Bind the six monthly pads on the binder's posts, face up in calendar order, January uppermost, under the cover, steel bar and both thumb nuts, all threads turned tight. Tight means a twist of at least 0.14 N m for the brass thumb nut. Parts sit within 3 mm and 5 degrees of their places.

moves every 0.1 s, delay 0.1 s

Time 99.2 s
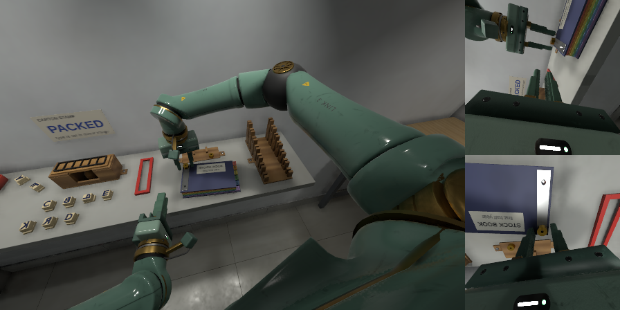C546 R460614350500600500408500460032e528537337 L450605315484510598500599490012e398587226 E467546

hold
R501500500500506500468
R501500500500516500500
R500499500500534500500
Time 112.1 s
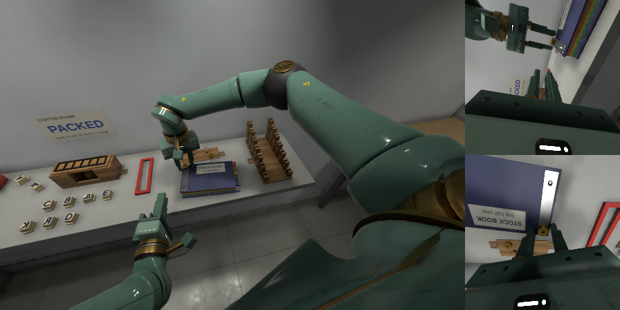C546 R460614350500600500411500455032e528537337 L450606315484510598500599490012e398587226 E467546

R500500500500533500500
R500500500500550500500
R500500500500558500500
R500500500500560500500
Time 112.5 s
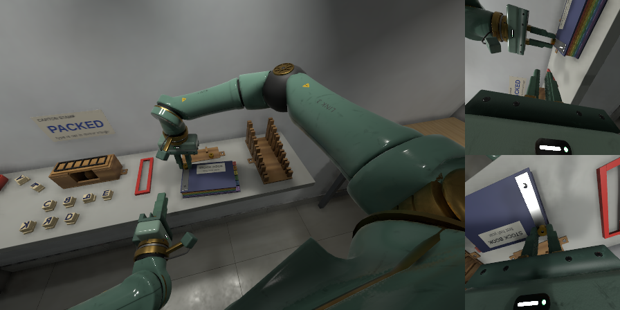C546 R460614350500600500400500510018e528538337 L450606315484510598500599490012e398587226 E467546

R500500500500560500500
R501500500500560500500
R501500500500560500500
R501500499500559500500
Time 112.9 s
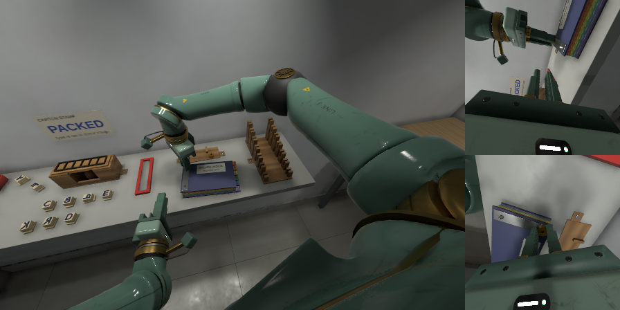C546 R460614350500600500446500584018e529540338 L450606315484510598500599490012e398587226 E467546

R501500499500560500500
R500500499500560500500e502511500
R500500499500559500500
R500500499500560500500
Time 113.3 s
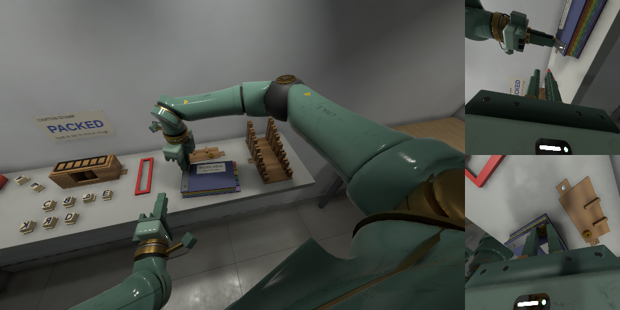C546 R460614350500600500532500595018e529543338 L450605315484510598500599490012e398587226 E467546

R501500499500559500500
R500500499500559500500
R500500499500560500500
R500500499500560500500
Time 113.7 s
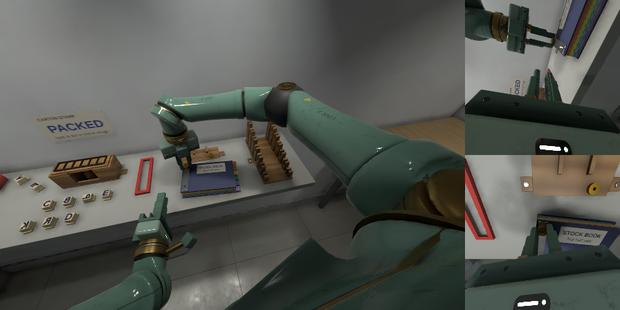C546 R460614350500600500594500534018e530547337 L450605315484510598500599490012e398587226 E467546

R500500499500559500500
R500500499500559500500
R500500499500559500500
R500500499500560500500
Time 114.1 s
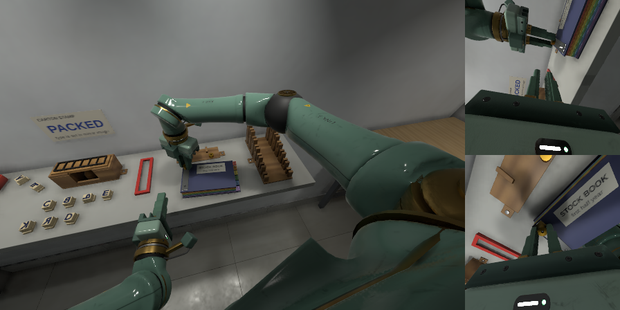C546 R460614350501600500585500448018e530551337 L450605315484510598500599490012e398587226 E467546

R499500499500560501500e501515496
R499500499500559501500
R499500499500560500500
R500500499500556500500
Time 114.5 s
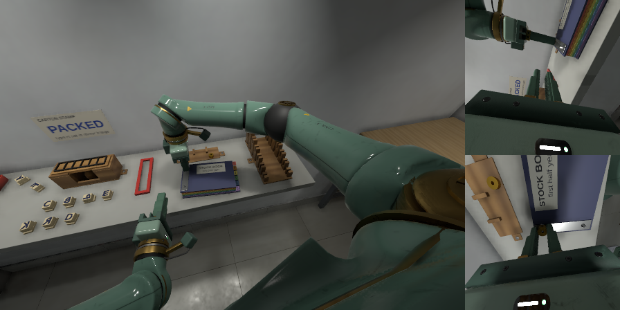C546 R460614350500600500513500401018e531557335 L450606315484510598500599490012e398587226 E467546

R500500499500535501500
hold
hold
R500500499500500500500
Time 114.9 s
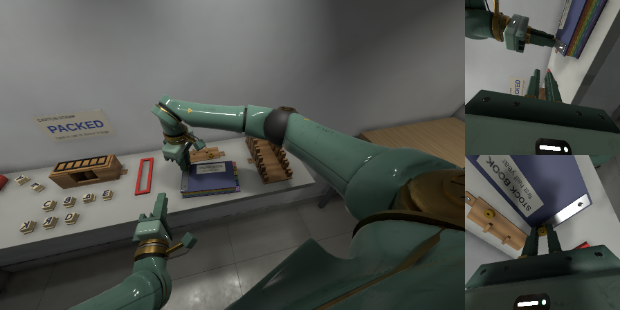C546 R460614350500600500471500404018e531560335 L450606315484510598500599490012e398587226 E467546

hold
R500500500500499500514
R500500500500494500500
R500500499500485500500
R500499499500467500500
R500499500500450500500
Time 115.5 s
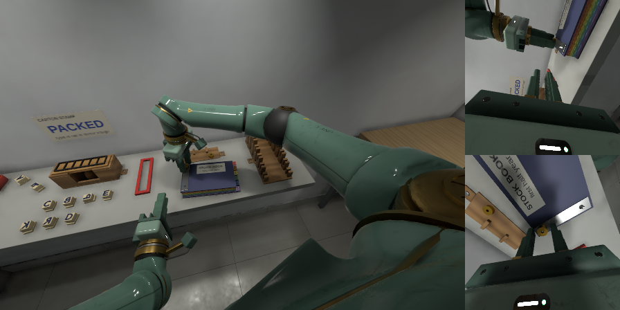C546 R460615350500600500481500402032e531559335 L450606315484510598500599490012e398587226 E467546

R500499500500442500500
R500499500500440500500
R500499500500440500500
R501499500500440500500
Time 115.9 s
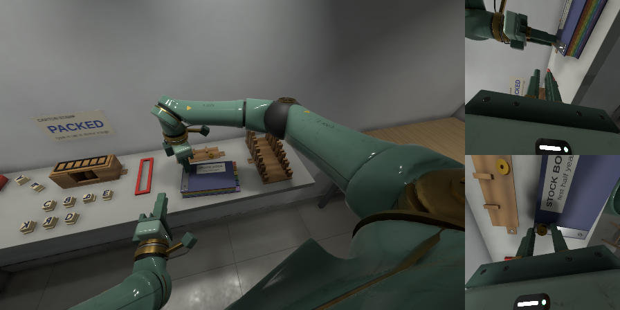C546 R460615350500600500558500419032e531554336 L450606315484510598500599490012e398587226 E467546

R501499500500441500500
R500499500500441500500
R500499499500440500500
R500500499500441500500
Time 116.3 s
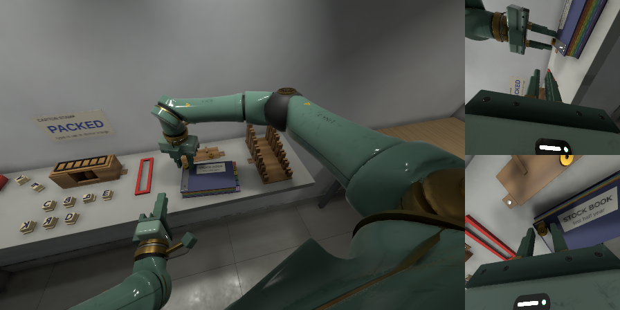C546 R460614350500600500600500495032e530549337 L450606315484510598500599490012e398587226 E467546

R500499500500441500500
R500499500500440500500
R501499499500440501500
R501500499499440501500e500496501
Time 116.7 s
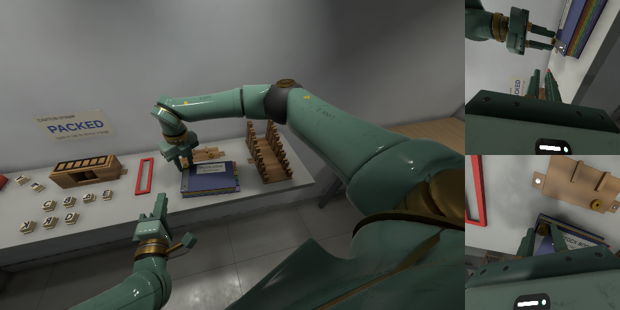C546 R460614350501600500566499575032e529545337 L450606315484510598500599490012e398587226 E467546

R501500500500441500500
R500500500500441500500
R500499500500440500500
R500499500500441500500
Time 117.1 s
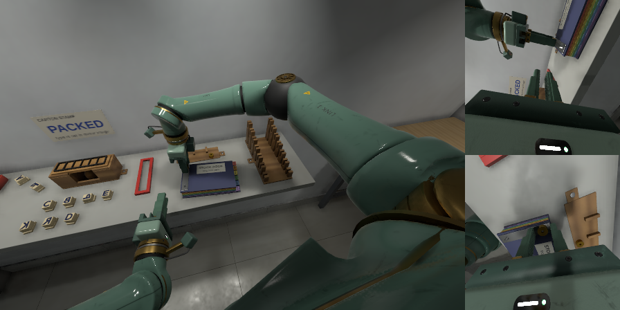C546 R460614350500600500482500598032e529542338 L450606315484510598500599490012e398587226 E467546

R500499499500440500500
R500499499500440500500
R500499499500440500500
R500499500500440500500
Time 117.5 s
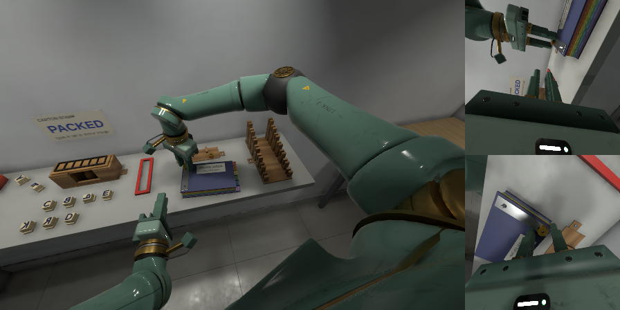C546 R460614350500600500412500548032e528539337 L450606315484510598500599490012e398587226 E467546

R501500500499440500500
R500500500500445500500
R500499500500465500500
hold
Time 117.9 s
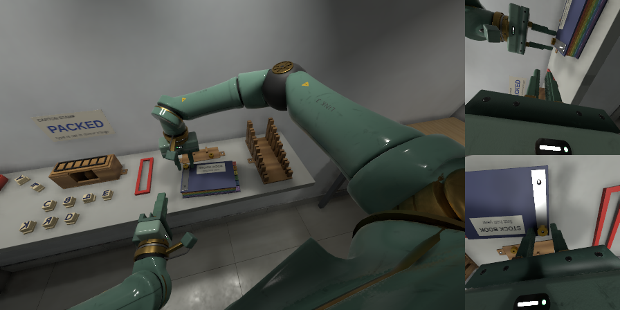C546 R460614350500600500407500463032e527537337 L450606315484510598500599490012e398587226 E467546

hold
hold
R501500499500500500500
R500500499500501500468
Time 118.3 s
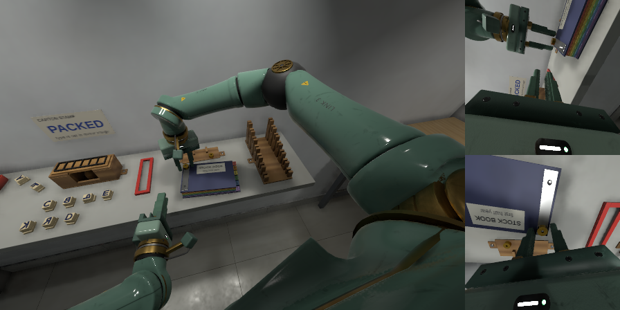C546 R460614350500600500412500453032e527536337 L450606315484510598500599490012e398587226 E467546

R500500500500506500500
R500500500500514500500
R500500500500530500500
R500500500500545500500
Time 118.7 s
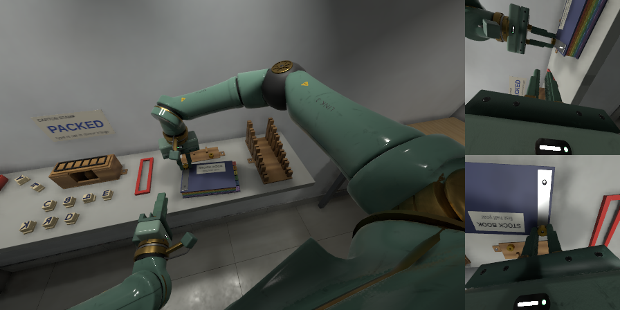C546 R460614350500600500405500468018e527537337 L450606315484510598500599490012e398587226 E467546

R500500500500552500500
R501500500500553500500e503509501
R501500500500553500500
R501500499500553500500
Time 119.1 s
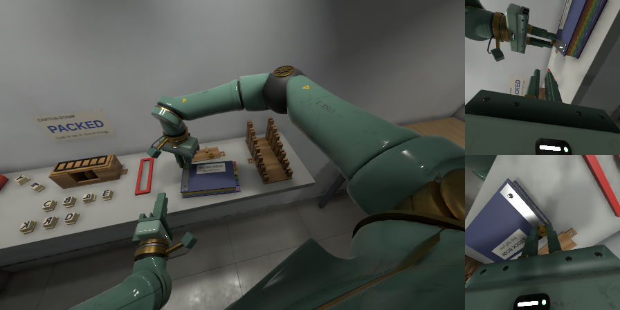C546 R460614350500600500410500543018e528539338 L450606315484510598500599490012e398587226 E467546

R501500499500553500500
R501500499500553500500
R501500499500553500500
R501500499500553500500
